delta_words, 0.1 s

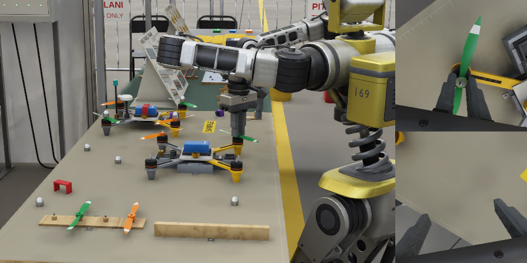R 156 525 2010, 0 100 1, -71 -1 70, 96. L 122 546 1856, 0 100 0, -76 0 -65, 17. Base. Camera 619, 0 28 96, 100 0 0

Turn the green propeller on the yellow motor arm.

R right 0 L down 2 tipaway 0 close 17 B500500500
